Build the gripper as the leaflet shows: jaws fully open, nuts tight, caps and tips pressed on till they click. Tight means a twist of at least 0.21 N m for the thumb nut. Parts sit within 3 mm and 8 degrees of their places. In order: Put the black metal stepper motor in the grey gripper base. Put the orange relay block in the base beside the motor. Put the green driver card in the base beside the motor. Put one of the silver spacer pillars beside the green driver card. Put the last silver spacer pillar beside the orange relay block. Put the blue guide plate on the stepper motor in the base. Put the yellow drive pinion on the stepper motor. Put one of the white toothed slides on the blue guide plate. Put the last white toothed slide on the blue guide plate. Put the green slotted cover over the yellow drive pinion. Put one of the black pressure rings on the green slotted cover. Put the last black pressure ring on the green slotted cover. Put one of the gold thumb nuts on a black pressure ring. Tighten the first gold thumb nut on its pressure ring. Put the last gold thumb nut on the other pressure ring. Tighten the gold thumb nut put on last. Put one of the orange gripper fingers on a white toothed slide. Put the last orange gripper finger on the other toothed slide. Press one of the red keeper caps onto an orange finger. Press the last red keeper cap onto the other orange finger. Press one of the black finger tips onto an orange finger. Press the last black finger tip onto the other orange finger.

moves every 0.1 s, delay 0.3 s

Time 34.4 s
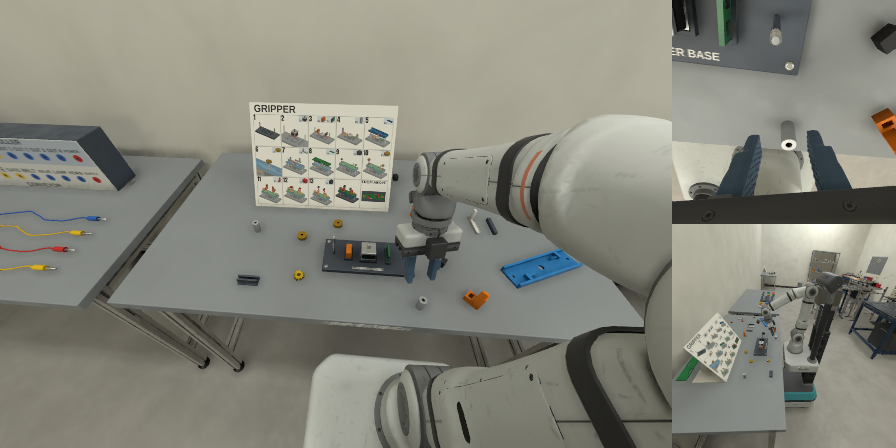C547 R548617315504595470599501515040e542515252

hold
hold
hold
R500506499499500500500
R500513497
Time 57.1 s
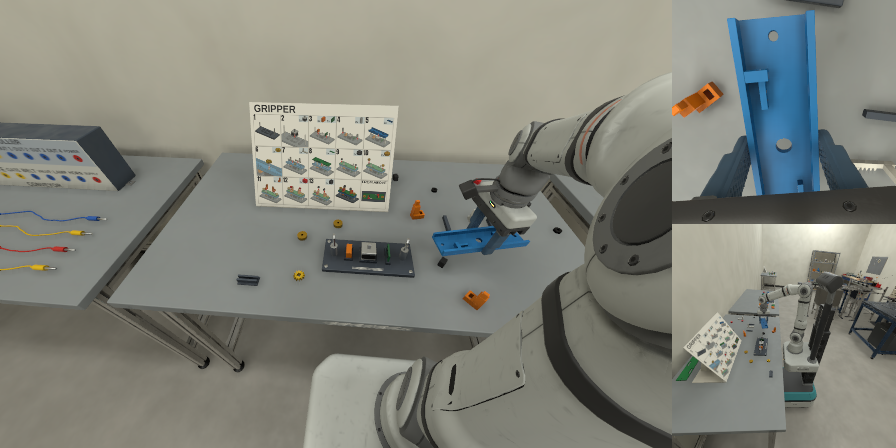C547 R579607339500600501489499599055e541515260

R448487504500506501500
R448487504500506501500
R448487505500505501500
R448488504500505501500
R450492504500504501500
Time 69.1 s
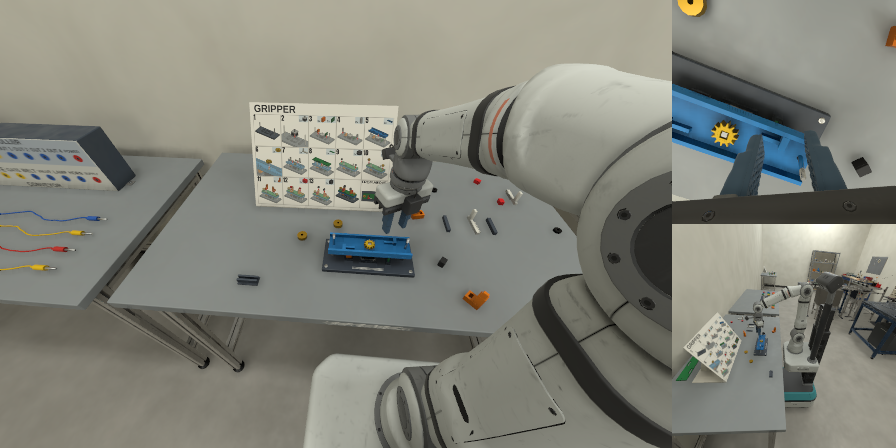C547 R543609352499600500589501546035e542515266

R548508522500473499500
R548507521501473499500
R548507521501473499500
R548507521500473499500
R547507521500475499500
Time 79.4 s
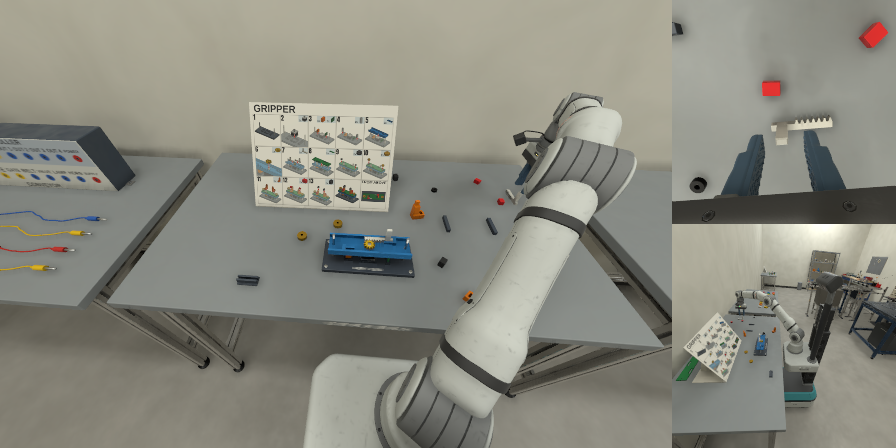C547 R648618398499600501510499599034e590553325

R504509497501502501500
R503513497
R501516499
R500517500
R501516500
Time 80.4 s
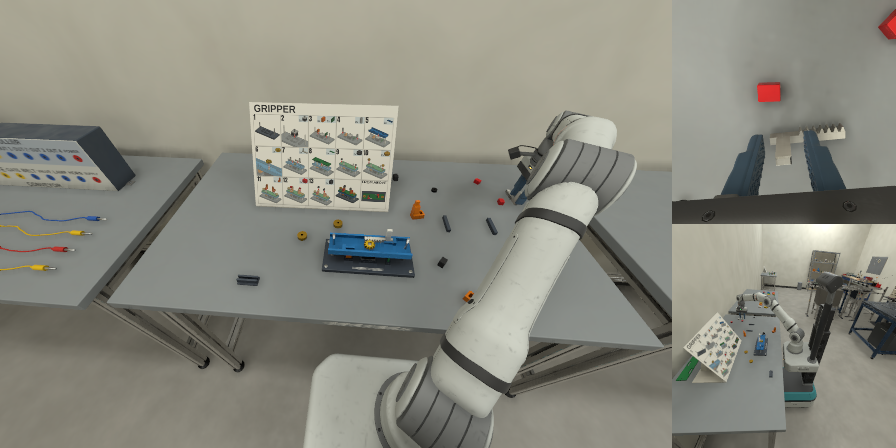C547 R648629397498600502512499599034e591554325

hold
R500500500
hold
hold
hold
R499498500
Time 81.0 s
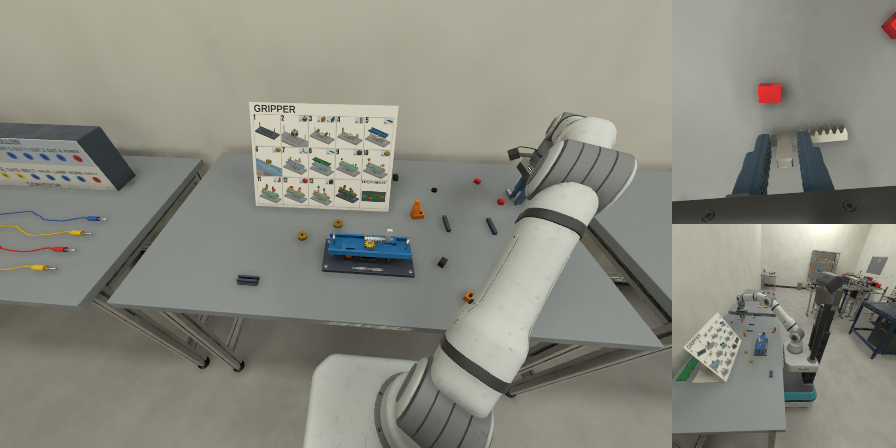C547 R648629397498600502512499599014e591554325

R496490498
R491481496500502500500
R480477491500505500500
R468479486500508500500
R458482482500511500500
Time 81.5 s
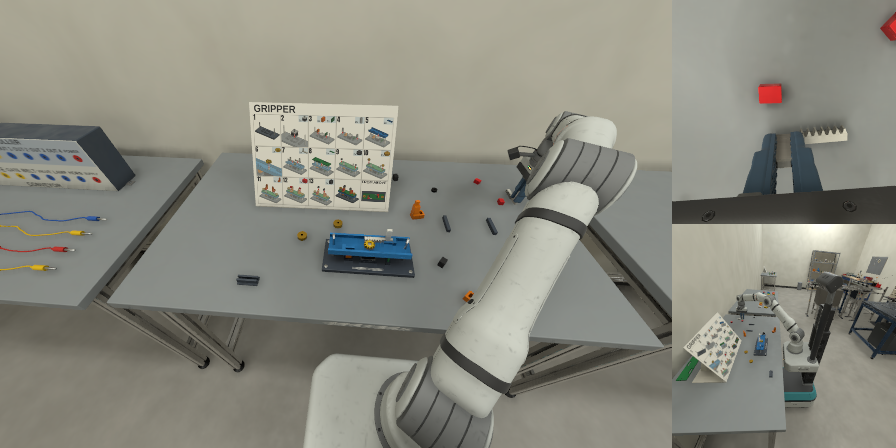C547 R647626397499600502513499599011e590551324

R453486479499513500500
R451488479499515500500
R450489479500515500500
R450489478500515500500
R451489478499516501500
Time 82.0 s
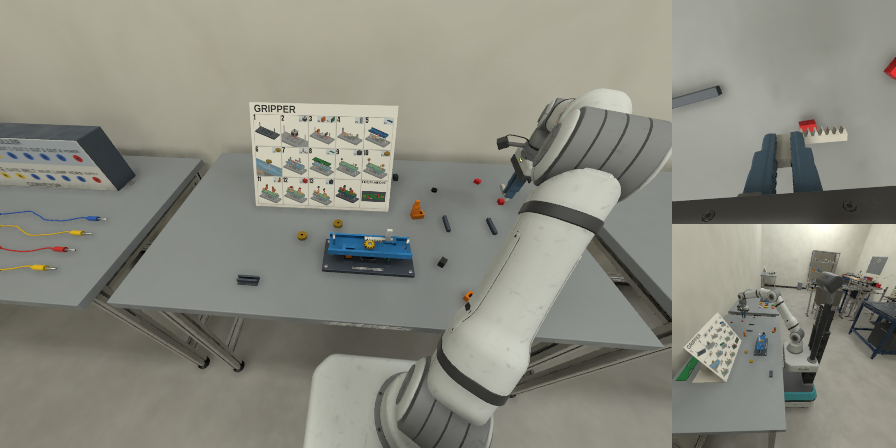C547 R628617388499600501531499595011e574534312

R451489479499516501500
R451489479500516501500
R450488479500517500500
R450488479499517500500
R450489479499517501500
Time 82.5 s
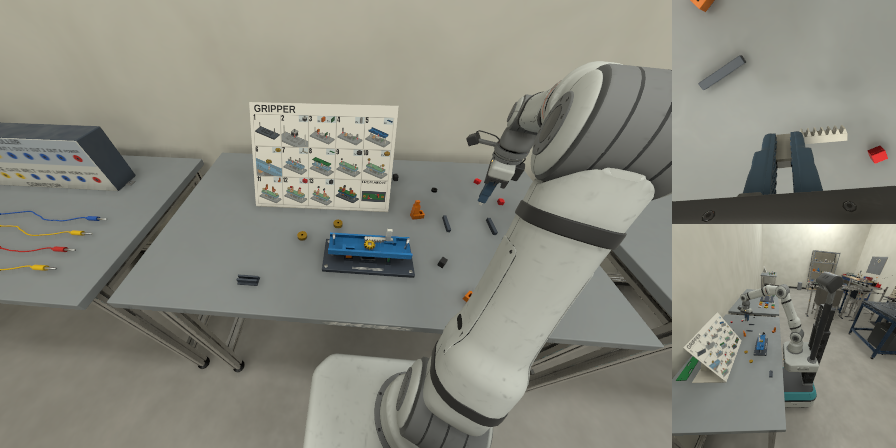C547 R601611377500600501557499582011e559522296

R451489479500517501500
R451489478500518501500
R451489479500518501500
R451489479500517501500
R450489479499516501500
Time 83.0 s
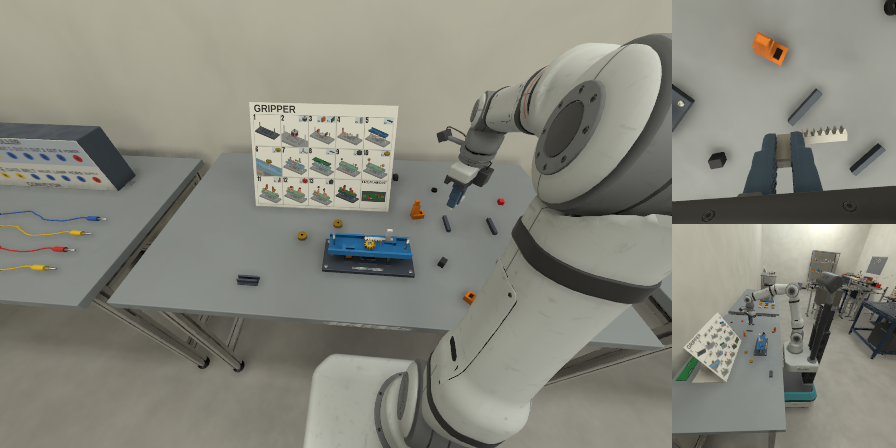C547 R574605366500600501580499560011e547516280

R450489479499516501500
R450489480500517501500
R450488479500516501500
R450488479500516501500
R450489480500515501500
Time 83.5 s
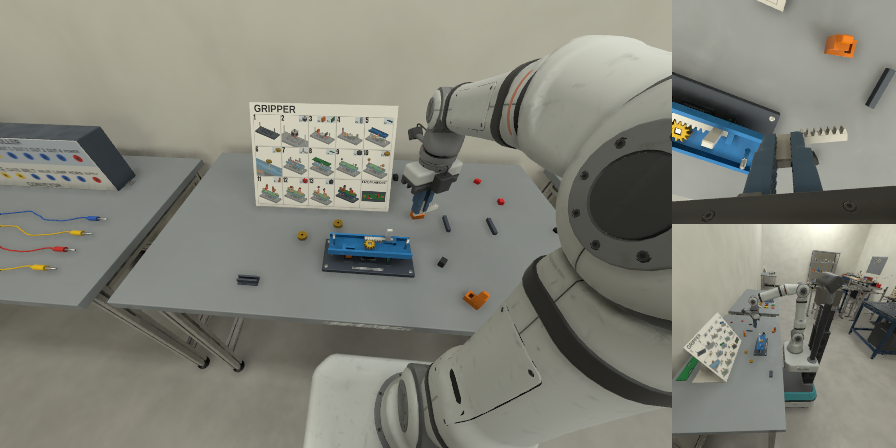C547 R548600355500600501595500532011e542515264

R451492480499514501500
R454504481499513501500
R461516484500512501500
R474526490500510501500
R486530496500507501500
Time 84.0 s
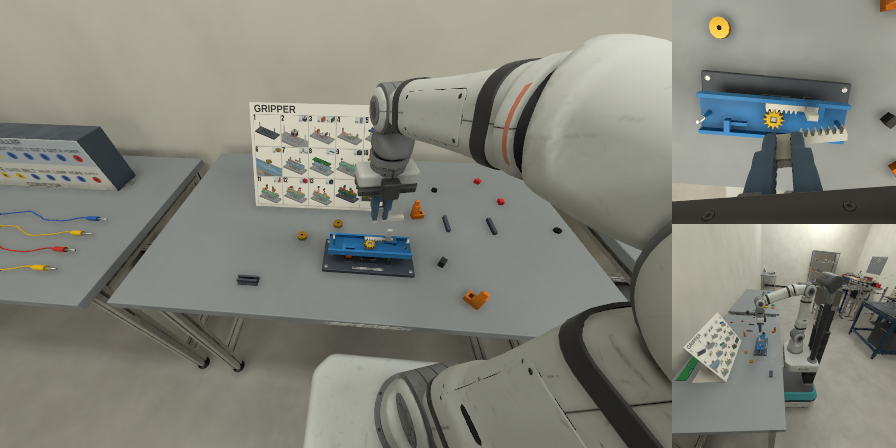C547 R522595344500600500600500504011e544515256

R495528500
R498521500
R500511500
hold
R500500500
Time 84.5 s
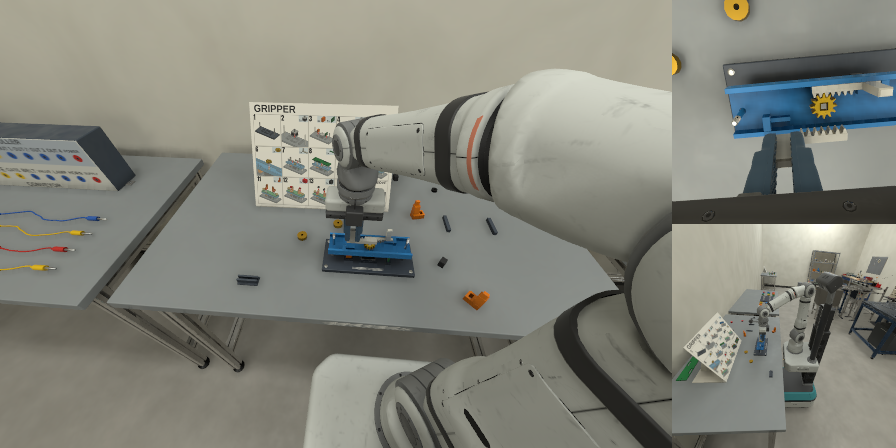C547 R512609340500600500600500491011e544515260

hold
hold
R500502500499501500500
R500505501
R500506501
R500505500
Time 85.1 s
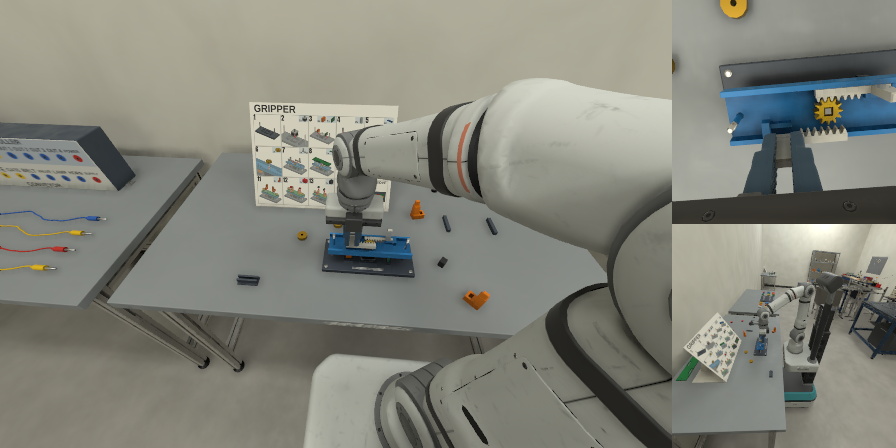C547 R512611340500600500600500491011e543515261

hold
R500501499
hold
R500501500
R500503500
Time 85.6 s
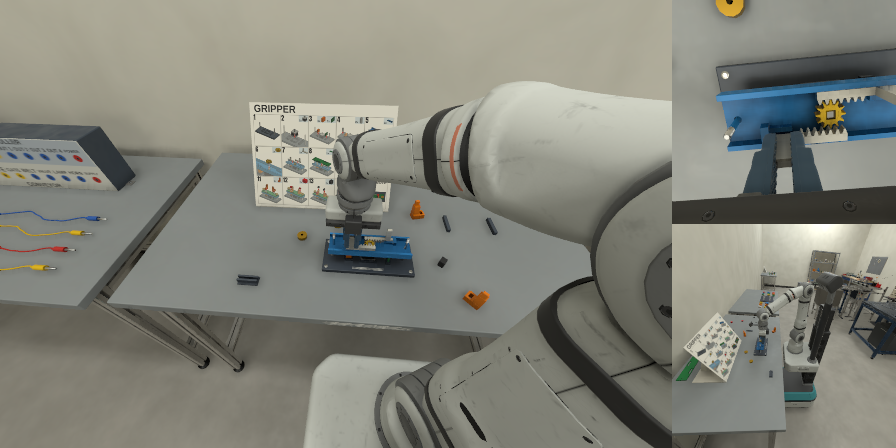C547 R512613340500600500600500490011e543515262

R500505500
R500505500
R500504500
hold
hold
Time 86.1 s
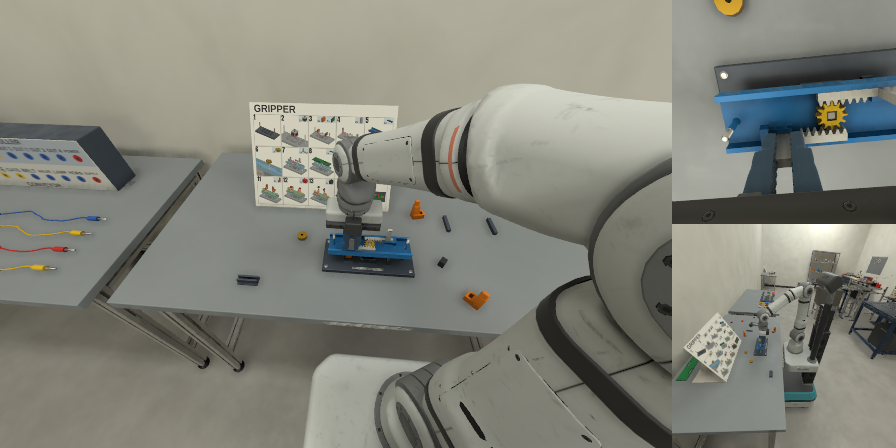C547 R512615340500600500600500491011e542515262

hold
R500500500500500500510
R500500500500500500509
hold
hold
R500494500
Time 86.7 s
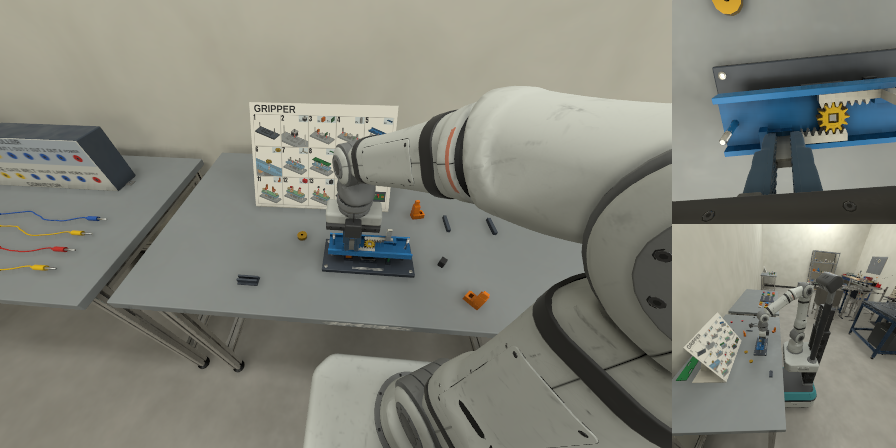C547 R512615340500600500600500490013e542515263

R500482500
R500470500500500500540
R500463500500500500540
R500461500500500500540
R500463500500500500540
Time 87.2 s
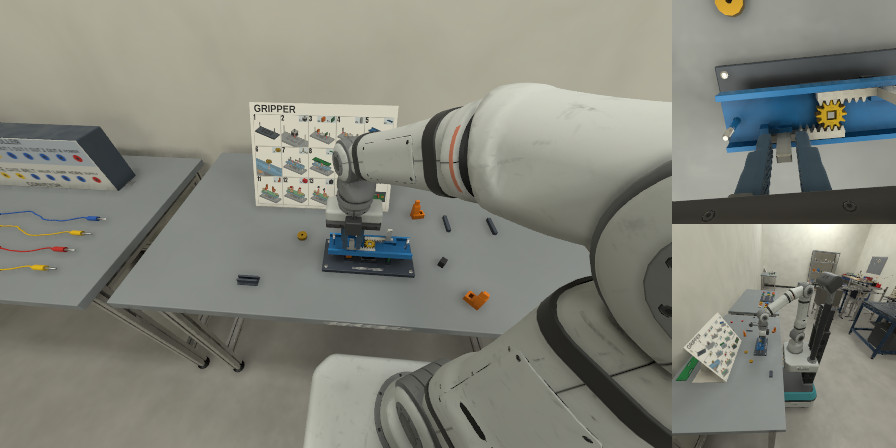C547 R512609340500600500600500490020e544515260

R500473500500500500540
R500487500500500499535
hold
R500500500500500500500
hold
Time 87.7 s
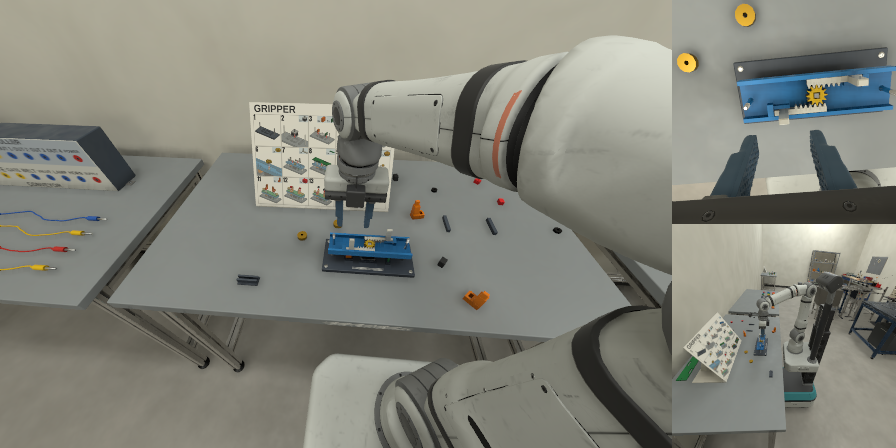C547 R512593340499600500600501491054e545515255

hold
B500500503
B499500508
B499500517
B499500528
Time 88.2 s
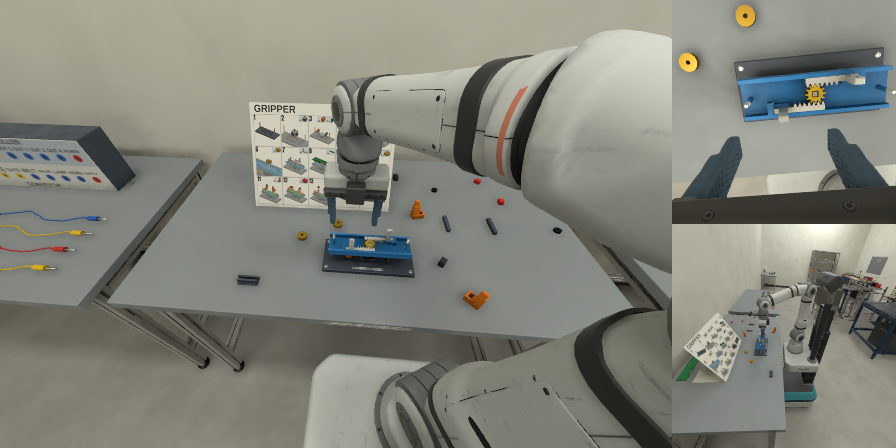C547 R512593340500600500600500491075e545515255

B498500537
B498500547
R499500499 B497500557
B497500565
B496500574
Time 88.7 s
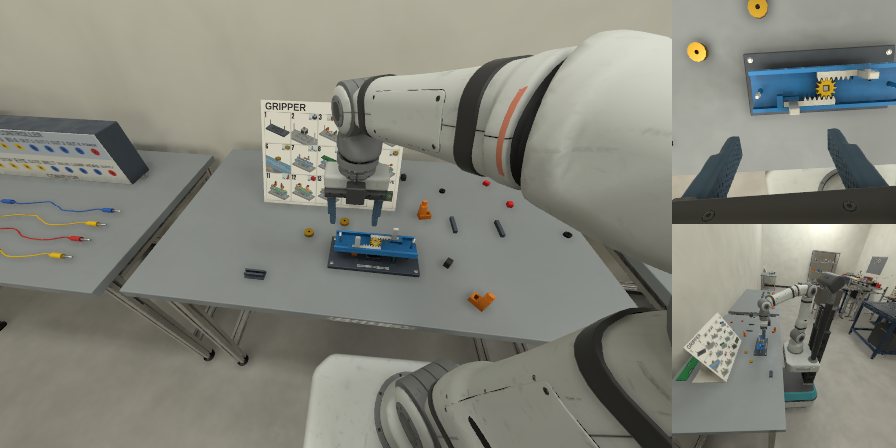C547 R512593340500600500600500491075e545515255

R500500500 B497501582
B496500590
B496500599
B495500605
R499500500 B496500612
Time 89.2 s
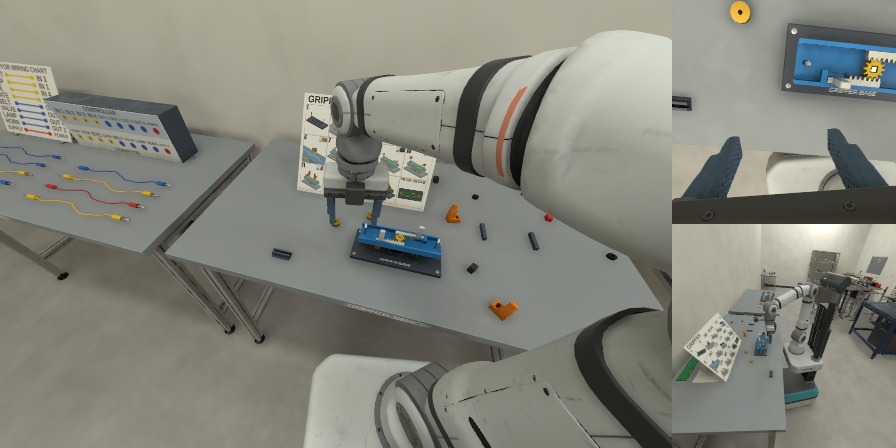C547 R512593340500600500600500491075e545515255

R499500500 B495499616
B494499622
B494499626
B494500627
B494499628
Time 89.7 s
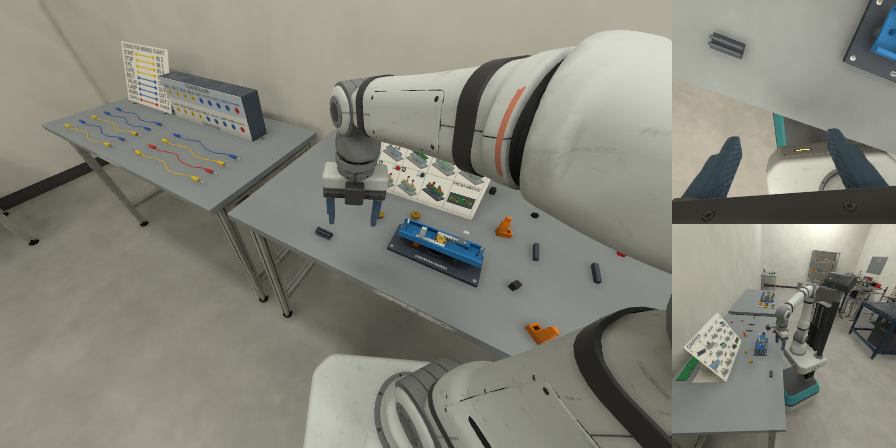C547 R512593340500600500600500491075e546515255

B493499628
B494501627
B493499629
B492499628
B495502623
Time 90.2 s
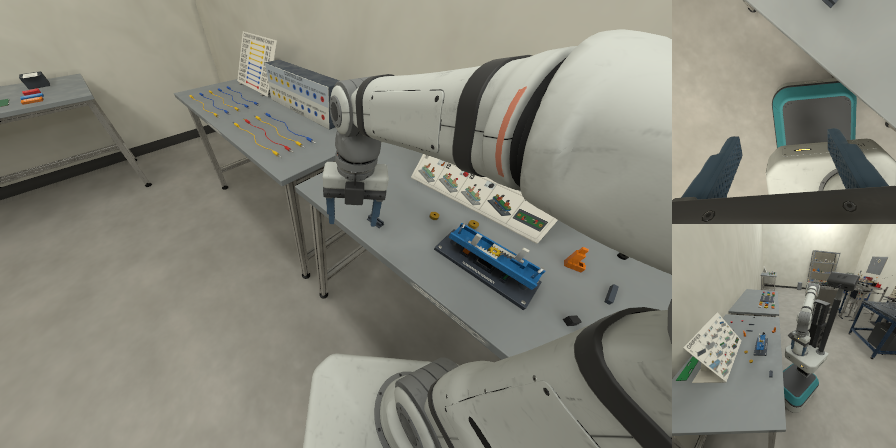C547 R512593340500600500600500491075e546515255

B495499616
B492497608
B496502600
B494497593
B494497588
